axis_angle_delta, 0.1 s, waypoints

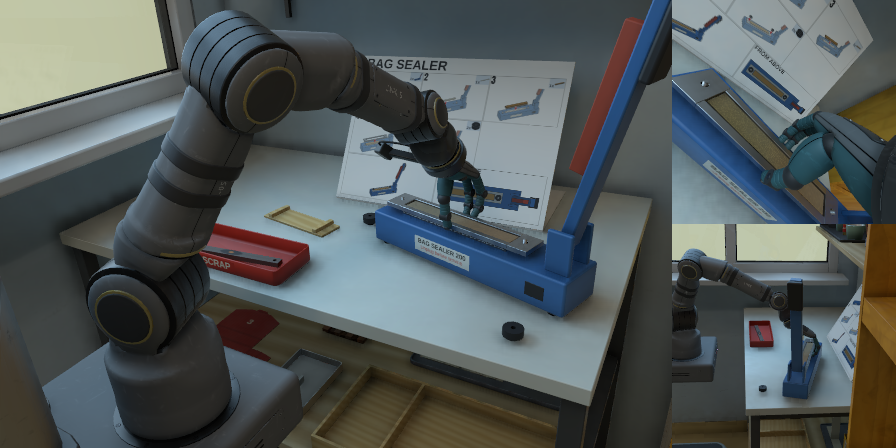R 520 -175 79, 0 -1 -100, 96 -29 0, 41, tips 13 12 105, 18 65 105, 3 66 105. Base. Camera -280 -479 484, 75 50 -43, 53 -85 -7

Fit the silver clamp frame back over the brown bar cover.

position: 0.0 0.0 -0.5; rotation: 0.82 0.07 -0.57 0.8; gripper: 2.8; thumb: 0.1 1.4 -0.2; index: 0.0 -0.9 -0.2; middle: 0.0 -0.5 -0.1
base: 0.0 0.0 0.0
